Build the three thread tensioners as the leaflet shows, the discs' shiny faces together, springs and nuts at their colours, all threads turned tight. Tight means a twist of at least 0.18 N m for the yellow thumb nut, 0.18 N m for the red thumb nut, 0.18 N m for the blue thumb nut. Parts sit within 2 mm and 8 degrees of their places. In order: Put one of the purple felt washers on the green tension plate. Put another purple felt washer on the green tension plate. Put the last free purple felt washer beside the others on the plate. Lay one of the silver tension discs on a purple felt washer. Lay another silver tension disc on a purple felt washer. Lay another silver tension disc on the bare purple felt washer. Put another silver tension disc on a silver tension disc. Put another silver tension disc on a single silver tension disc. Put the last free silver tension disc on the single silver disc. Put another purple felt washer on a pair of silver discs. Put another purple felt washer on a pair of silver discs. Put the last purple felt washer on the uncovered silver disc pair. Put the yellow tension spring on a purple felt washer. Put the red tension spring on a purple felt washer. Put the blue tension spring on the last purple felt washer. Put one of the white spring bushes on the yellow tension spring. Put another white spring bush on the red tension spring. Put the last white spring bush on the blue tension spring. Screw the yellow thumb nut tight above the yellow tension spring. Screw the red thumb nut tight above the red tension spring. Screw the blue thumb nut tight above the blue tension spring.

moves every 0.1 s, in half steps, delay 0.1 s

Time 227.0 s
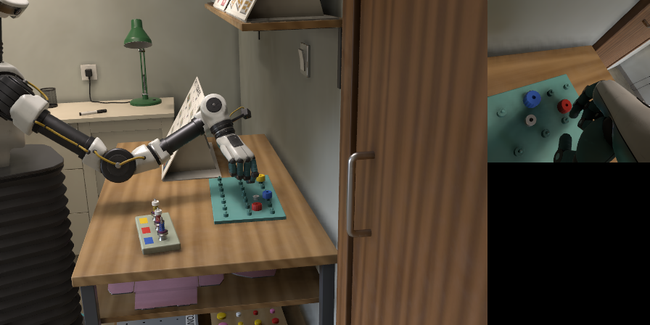C518 R497633617500600501559500419013t518527607i517567608m507544575r490540566l479539560e409618624

R518516518498534500500
R516516514498534500500
R509508511500526498500
hold
hold
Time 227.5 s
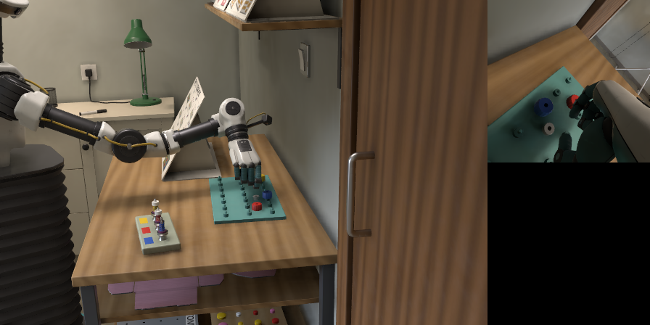C518 R502638621500600500532500405013t518527607i517567608m507544575r490540566l479539560e415607635

hold
R496498501500500500500
R498498502500502500500
R500500502500508500500
R500500502500510500500
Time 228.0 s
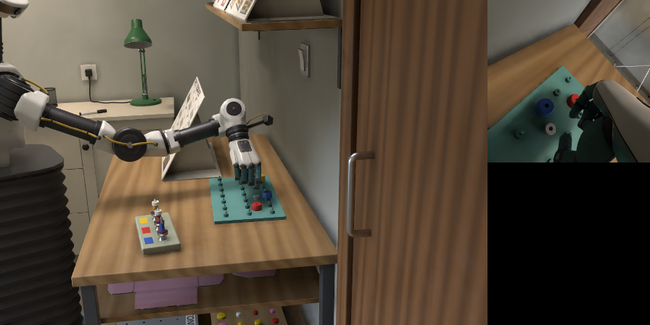C518 R502639621500600500531500405013t518527607i517567608m507544575r490540566l479539560e415606636

hold
R498496500500502500500
hold
hold
hold
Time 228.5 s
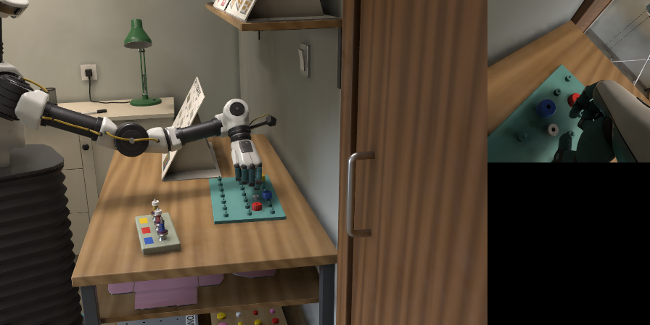C518 R503639621500600500526500403013t518527607i517567608m507544575r490540566l479539560e416603637

R500512498
R504528497
R502532498
R500526500
R496520501
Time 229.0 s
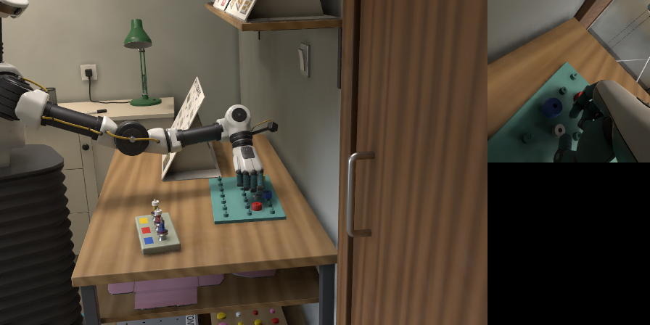C518 R504644621500600500526500403013t518527607i517567608m507544575r490540566l479539560e416603637

R496512501
hold
hold
hold
R496496501
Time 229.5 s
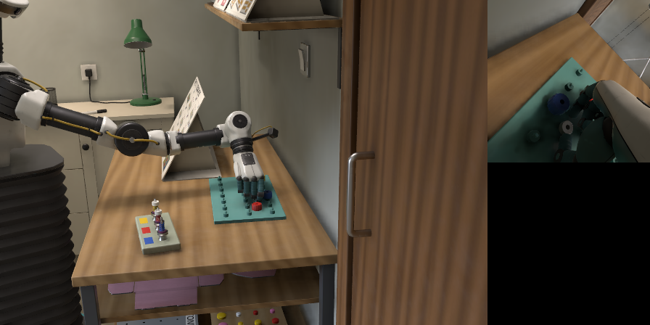C518 R504648621500600500526500403013t518527607i517567608m507544575r490540566l479539560e416603638

hold
R497496504
R499494506
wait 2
R496496501
hold
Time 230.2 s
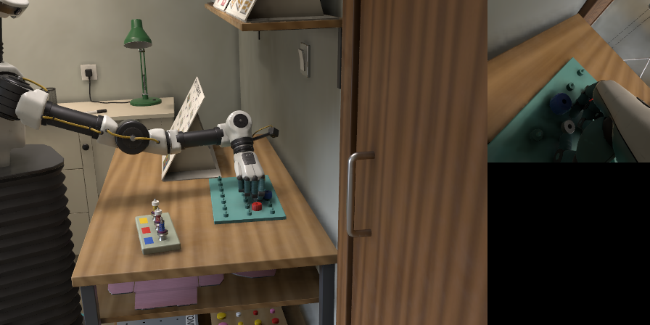C518 R505648621500600500526500403013t518527607i517567608m507544575r490540566l479539560e417602638

hold
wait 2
R494496501
hold
R494496501
hold
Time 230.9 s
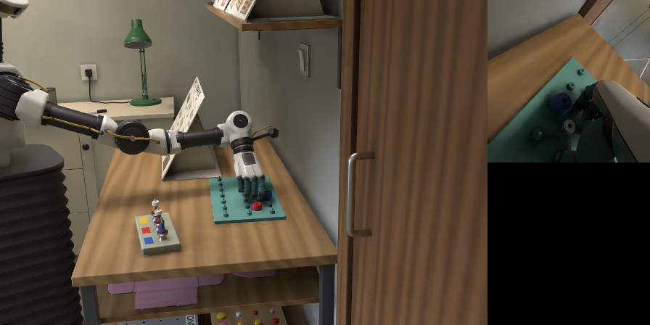C518 R504648621500600500526500403013t518527607i517567608m507544575r490540566l479539560e416602638

hold
Rt500505500i501495500
hold
Ri501495500
Rt500502500i500495500
Ri500495500
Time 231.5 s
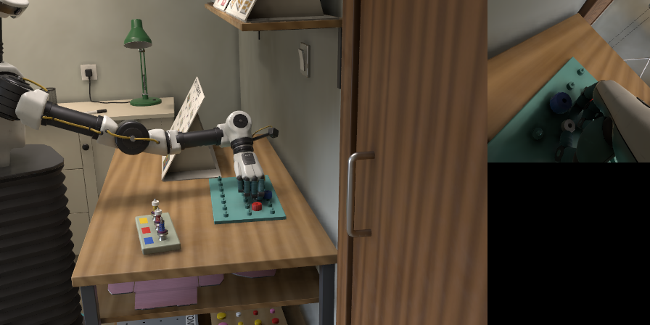C518 R504648622500600500526500403006t518531607i518562608m507544575r490540566l479539560e416602638

Rt500498499i500499499m500500499
Rt500501498i500498498m500500497r500500498l500500498
Rr500500497
R496490501t501504499i501496499m500500497l501500497
R496482501m500500497r500500497
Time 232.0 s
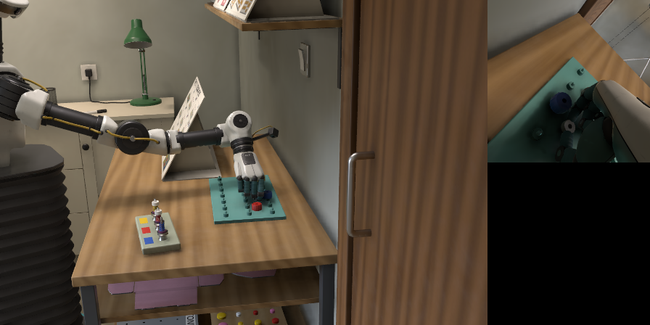C518 R504648622500600500526500403006t517531606i518560607m507544572r490540565l479539558e416602638

R496474501m500500497r500500497l501501497
R496468501t500503499m500500497
R494466499500496500500i500496498m500500497r500500497l500500498
R494468497500490500500m500500497r500500497l500500498
R489474493500480500500
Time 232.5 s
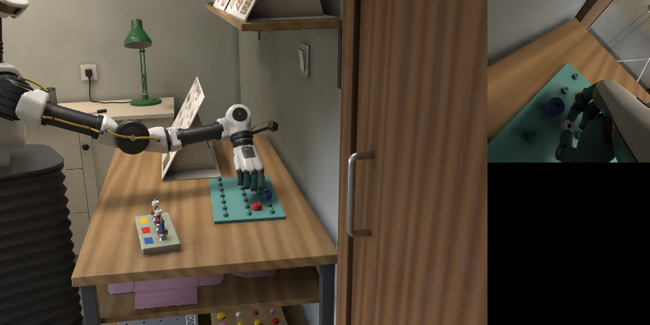C518 R504642622500600500527500404005t518532606i518560608m507544568r490540561l479540555e417602638

R485474492500468500500m500501498r499501498l500501498
R480472488500462500500
R476470487500460500500
R474472485500460500500m500500499r500502499
R472474484500462500500
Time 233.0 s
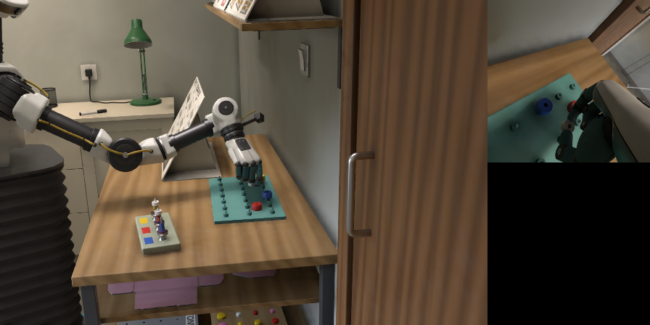C518 R501636619500600500553500415005t518532606i518560608m507545565r490541558l479541552e411614629

R471474482500462500500
R471474480500460500500
R469476480500460500500
R469478480500462500500
R469482480500462502500
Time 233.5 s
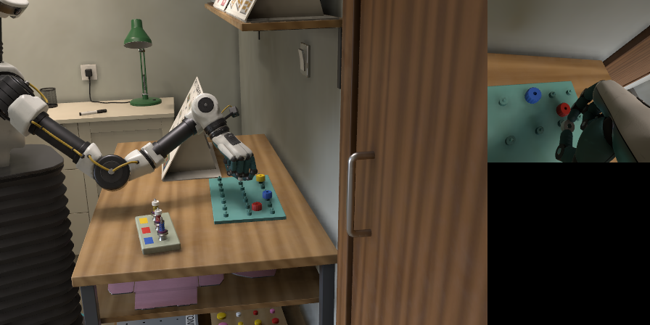C518 R494630614500600500579500439005t518532606i518560608m507545564r490543557l479541552e405622612

R471486482500460502500
R474490483502460500500
R476492483502460500500
R478496487502466500500
R485498492502476500500
